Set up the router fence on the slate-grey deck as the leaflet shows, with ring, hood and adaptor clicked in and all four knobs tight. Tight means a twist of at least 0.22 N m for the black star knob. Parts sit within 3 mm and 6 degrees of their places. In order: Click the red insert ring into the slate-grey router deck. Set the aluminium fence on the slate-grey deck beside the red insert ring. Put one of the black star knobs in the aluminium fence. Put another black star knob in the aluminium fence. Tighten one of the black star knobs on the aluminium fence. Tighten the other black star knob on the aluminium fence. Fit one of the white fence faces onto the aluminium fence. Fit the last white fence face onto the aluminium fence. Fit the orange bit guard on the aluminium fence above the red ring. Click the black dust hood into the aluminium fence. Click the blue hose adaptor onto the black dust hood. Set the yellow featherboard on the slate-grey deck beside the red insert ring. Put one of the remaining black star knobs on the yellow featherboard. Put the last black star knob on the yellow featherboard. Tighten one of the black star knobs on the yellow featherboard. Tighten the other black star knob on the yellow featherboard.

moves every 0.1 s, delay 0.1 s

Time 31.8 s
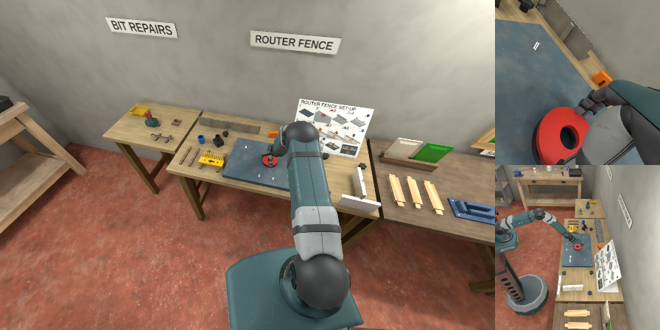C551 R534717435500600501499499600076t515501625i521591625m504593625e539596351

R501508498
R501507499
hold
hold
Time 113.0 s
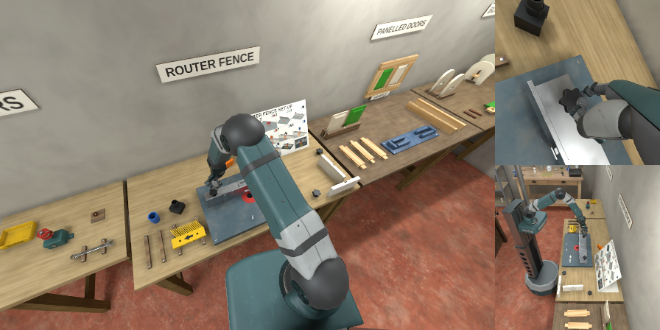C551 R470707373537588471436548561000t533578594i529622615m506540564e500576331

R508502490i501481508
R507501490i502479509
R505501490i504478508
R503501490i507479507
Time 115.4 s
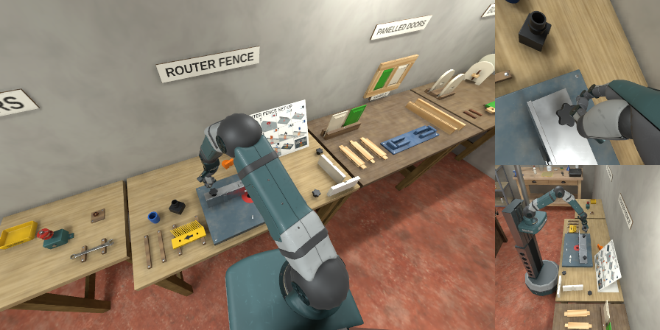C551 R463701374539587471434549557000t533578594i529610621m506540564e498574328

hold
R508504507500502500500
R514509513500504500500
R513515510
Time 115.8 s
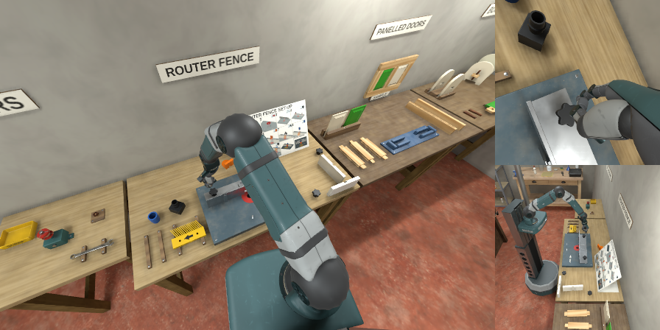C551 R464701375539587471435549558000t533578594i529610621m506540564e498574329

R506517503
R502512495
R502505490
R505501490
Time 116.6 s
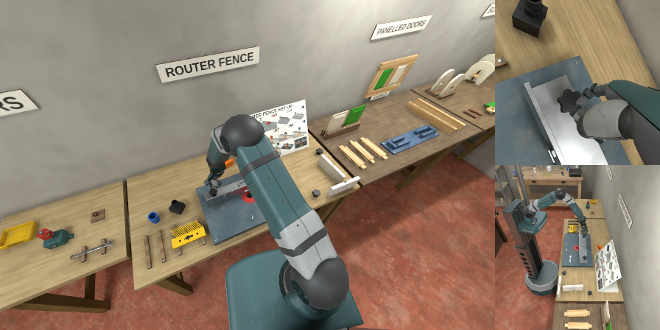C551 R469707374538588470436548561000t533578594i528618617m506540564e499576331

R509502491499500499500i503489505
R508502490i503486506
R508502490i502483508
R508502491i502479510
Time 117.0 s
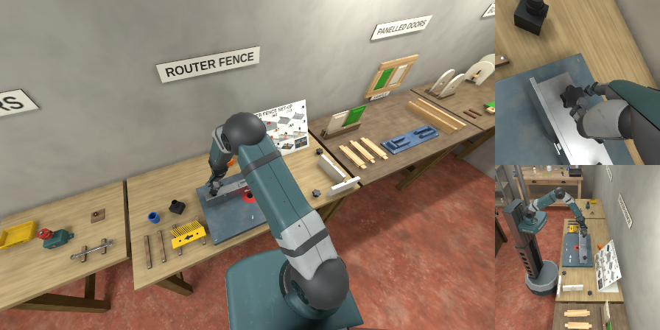C551 R471707373536588471437547562000t533578594i529626613m506540564e501574330

R508502491i502476511
R508502491i502472512
R508502491497499498500i501470513
Ri501467513
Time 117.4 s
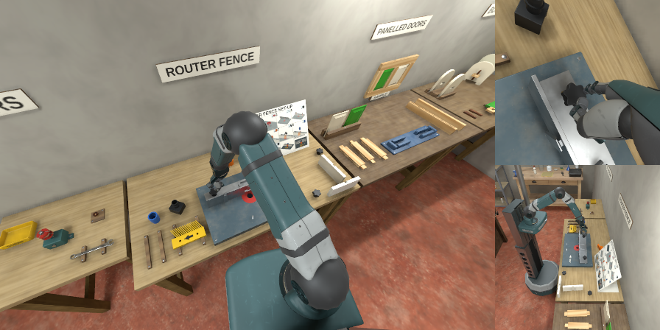C551 R473707372536589471437546563000t533578594i530628612m506540564e501574330

Ri500465514
Ri500462514
Ri499460514
Ri499460514
Ri498456514
Ri498456514
Ri497453513
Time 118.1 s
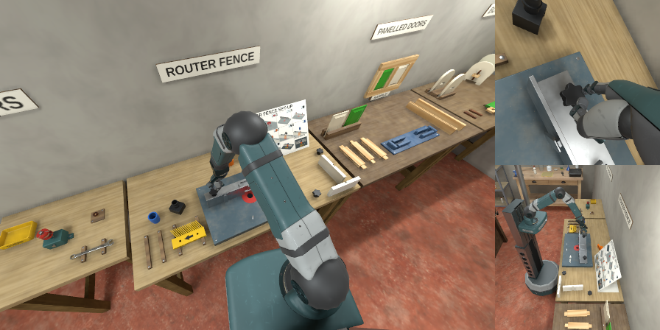C551 R473707372536589470438546563000t533578594i531626613m506540564e502574330

R509503488497498498500
R510503487
R511502487i498455512
hold
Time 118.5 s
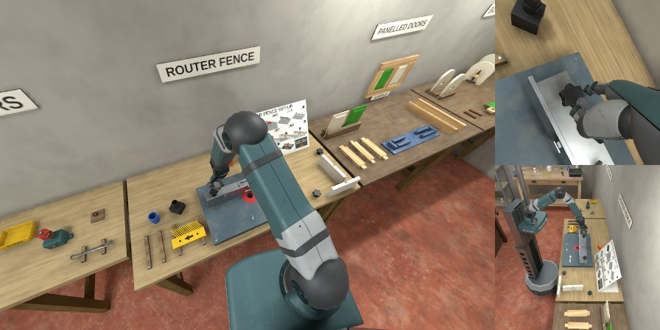C551 R473707372535589471438546564000t533578594i530624614m506540564e502574329

hold
Ri498454512
Ri498455512
Ri498454512
Ri498455512
R509502488i498454512
R505502493i498455512
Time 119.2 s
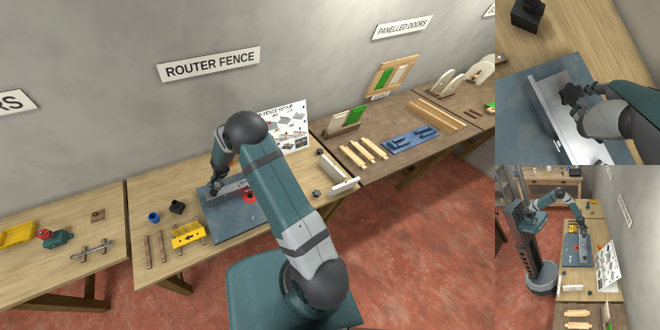C551 R473707372535589471438546564000t533578594i530624614m506540564e502573329

R500501500
R496500506i497456511
R495497509
R499485508i495462506
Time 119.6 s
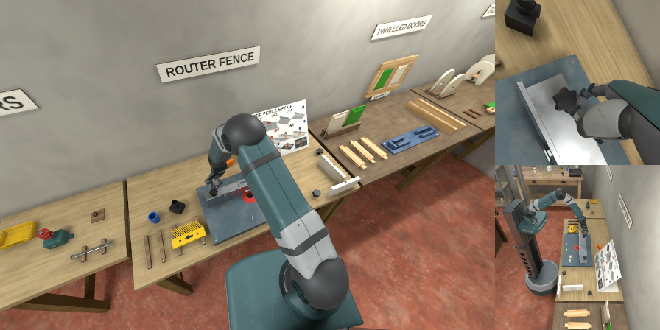C551 R470707376536588470438547563000t533578594i531608622m506540564e501576331

R507473508499500499500
R525475511499505499500i497475500
R542486518499510500500i501511499
R553494522499512500500i502520498
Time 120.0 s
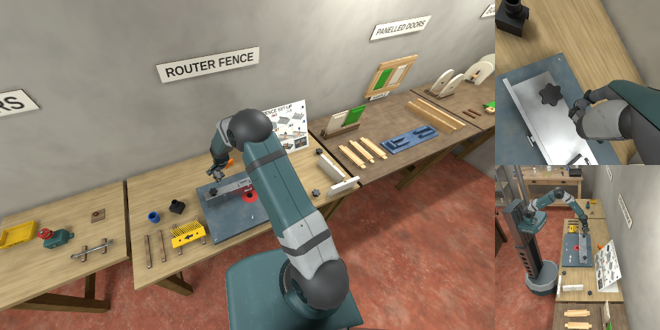C551 R475699382536587467441548565000t533576596i527581626m506540564e503573332

R555495523500512500500i501520498
R554494522500512500500i499513498
R554495521500512500500i500511497
R555495522500512500500i500508497
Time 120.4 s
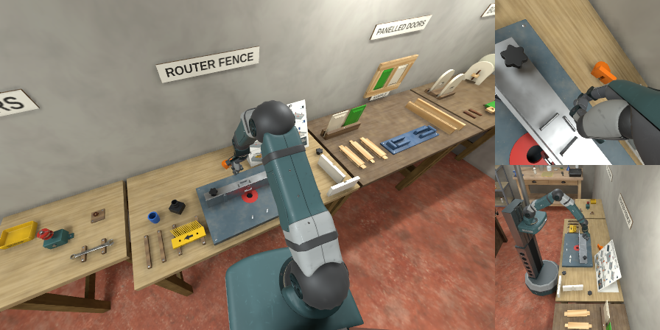C551 R497697391529587461454549574000t533578594i528603624m506540564e516571336

R555495522500512500500
R555495522500512500500
R555495521500512500500
R554497521500512500500
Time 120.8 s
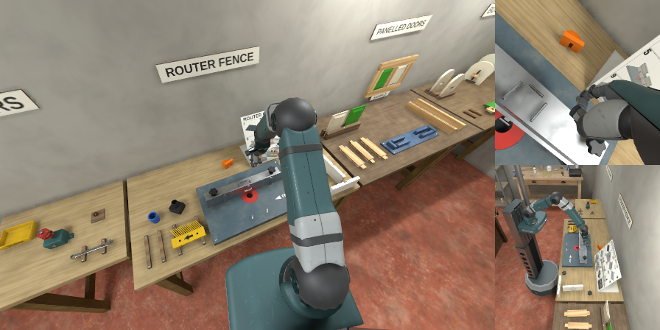C551 R519695400522587456468549581000t533578594i529610621m506540564e528571339

R550501520500510500500
R536510514500507500500
R519517507
R506514502500501500500
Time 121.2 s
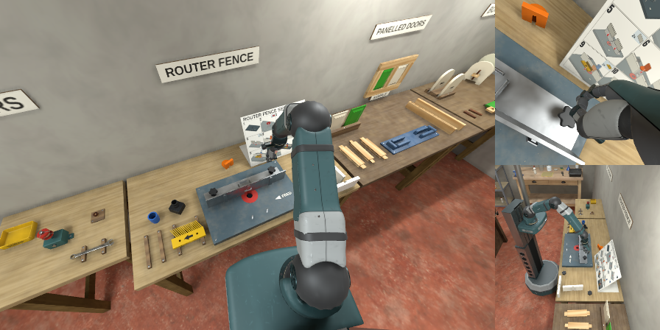C551 R536697407516587453479549585000t533578594i529610621m506540564e538575343

hold
hold
hold
R498502493
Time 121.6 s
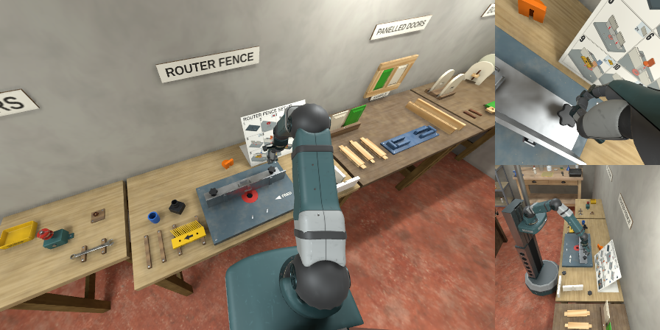C551 R537699407516587453479549585000t533578594i529610621m506540564e539578344

R495505486500499500500
R494508483501498500500
R494511485501498500500
R497513491500499500500
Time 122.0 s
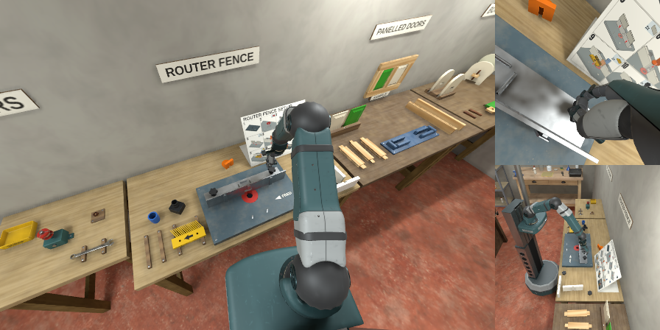C551 R536702402516587454478548585000t533578594i529610621m506540564e539576343

R501513498
R505508509500501500500
R507503516500502500500
R512500517500503500500
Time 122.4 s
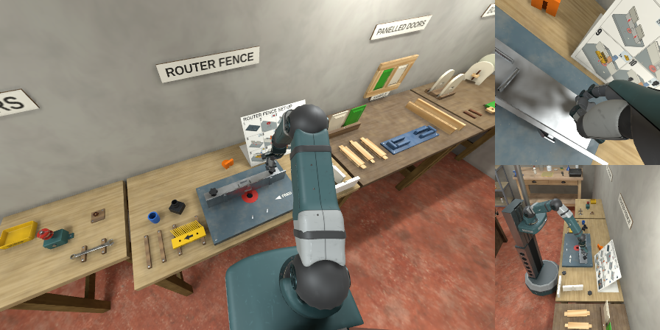C551 R536706402516587454478549585000t533578594i531609621m506540564e539579345

R517500512500503500500
R521500504500504500500i497500501
R521500496500505500500
R517500489500504500500i496496502
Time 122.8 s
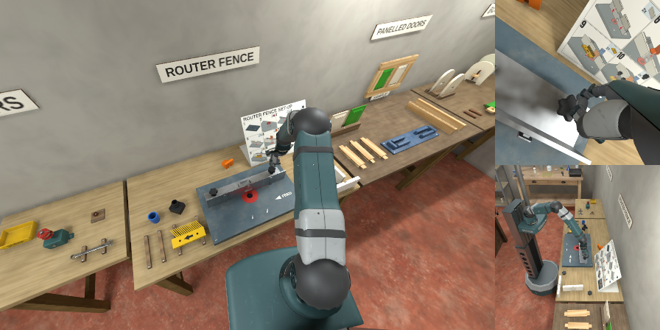C551 R542706406514587453482549585000t533578594i530614620m506540564e542582346

R512500485
R506500481i498494502
R500500479i500494502
R493500481499499500500i501495502
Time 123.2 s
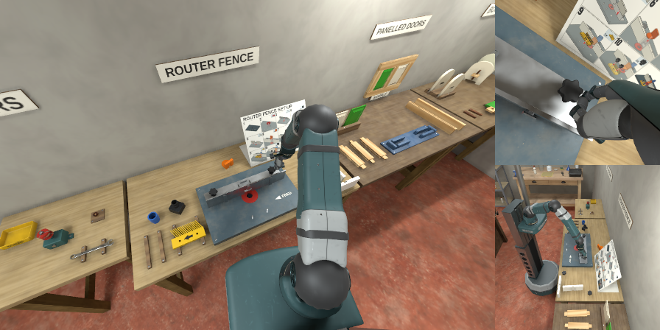C551 R546706400513588454484548586000t533578594i525612621m506540564e544579344

R485500486499497500500i504495501
R478500496499495500500
R476500507500495500500i505501500
R481500517500496500500i504505499
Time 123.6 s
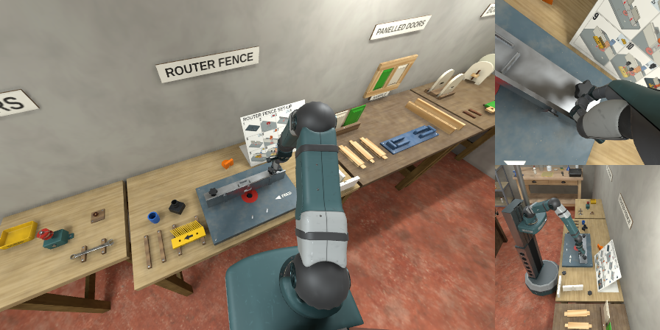C551 R540706396515587453481549585000t533578594i526600624m506540564e542576343

R489500523500497500500i504507499
R498500521i502509498
R506501514501501500500i501511497
R513501509501503500500i498510497
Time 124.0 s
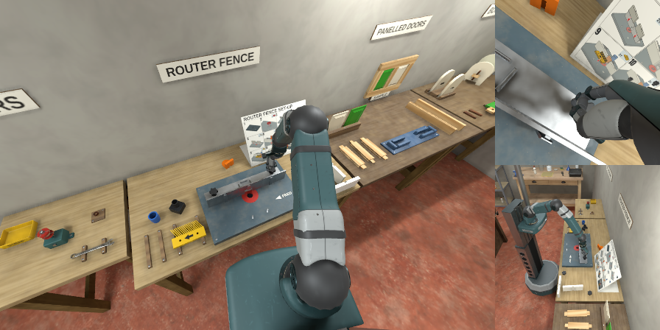C551 R537706403517587454477549584000t533578594i534601624m506540564e539580345

R518500506500504500500i496509497
R520501502500505500500i494506497
R520501498500505500500i493503499
R515500492
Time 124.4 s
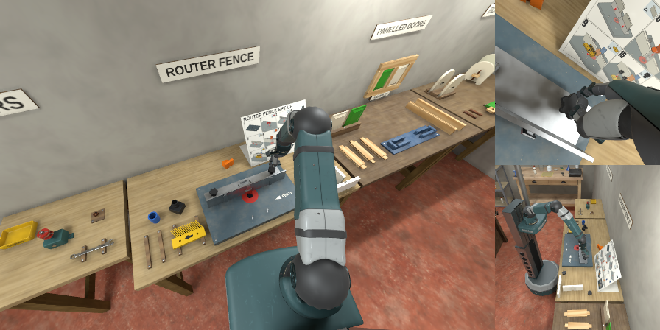C551 R542706405514587454482548585000t533578594i533618617m506540564e542581345

R511500488500502500500i495498501
R506500484i496495502
R502500481i498493503
R494500482499499500500i499492504
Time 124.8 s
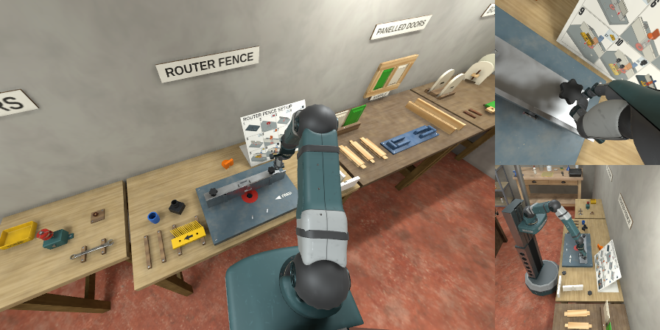C551 R546706400513588454484548586000t533578594i525620616m506540564e544579344

R486500486499497500500i502491504
R479500497499495500500i505492504
R475500508500494500500i508494503
R478500518500495500500i508500500
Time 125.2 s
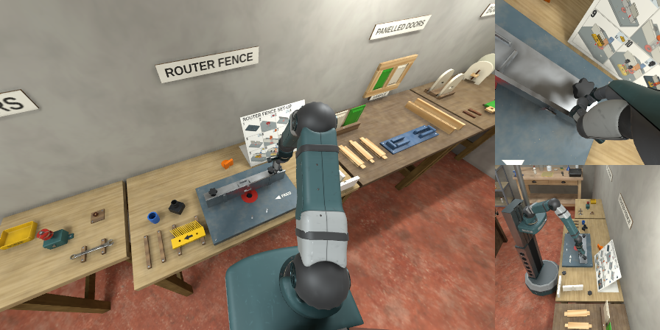C551 R541706397514587453481549585000t533578594i521601624m506540564e542576344

R484500522i506506499
R495500520i505511497
R504500515i503517496
R506500509501501500500i503517496
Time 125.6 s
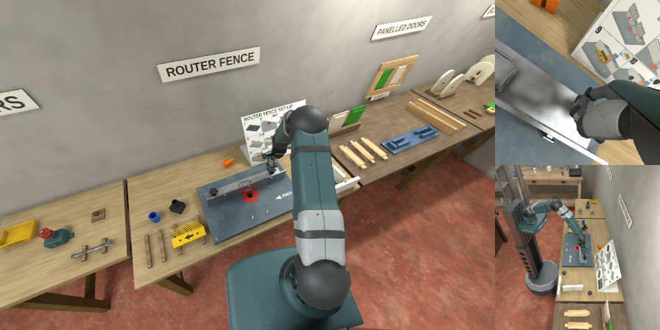C551 R537706402516587453478550584000t533578594i532595625m506540564e539580345

R506500505i499514496
R505501503i498511496
Ri496508497
Ri496505498
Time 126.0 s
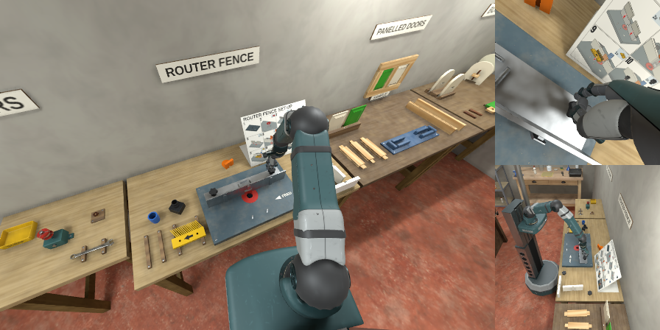C551 R538706404516587454478549585000t533578594i535613620m506540564e540581346

Ri495503499
R507500502500502500500i495502500
R513500503500503500500i494498502
R517500501500503500500i494497502
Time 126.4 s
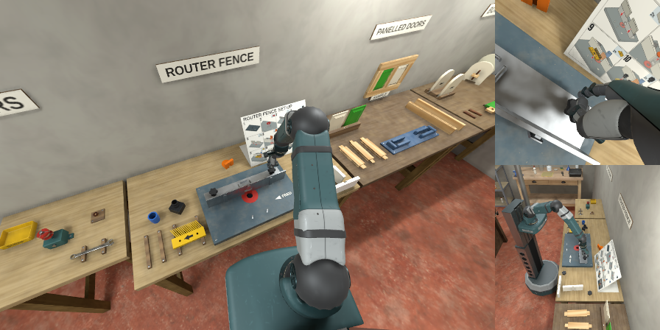C551 R539706405515587454480549585000t533578594i531619617m506540564e540581346

R516500498500503500500i495495502
R514500493500503500500i497493503
R510500488500503500500
R505500483i499494503
